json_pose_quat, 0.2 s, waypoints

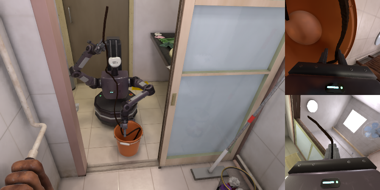R 476 -63 1101, 80 33 51, 60 -52 -61, 4. L 595 74 259, 50 -3 -86, 86 -1 50, 30. Camera 1817 22 1556, -82 13 -56, 13 99 4
{"right": {"position": [0.476, -0.063, 1.101], "rotation": [0.482, -0.486, 0.099, -0.722], "gripper": 0.004}, "left": {"position": [0.595, 0.074, 0.259], "rotation": [0.194, 0.689, 0.676, 0.174], "gripper": 0.030}}

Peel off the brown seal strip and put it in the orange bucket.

{"right": {"position": [0.476, -0.064, 1.100], "rotation": [0.483, -0.482, 0.099, -0.725], "gripper": 0.000}, "left": {"position": [0.596, 0.071, 0.291], "rotation": [0.189, 0.689, 0.677, 0.176]}}
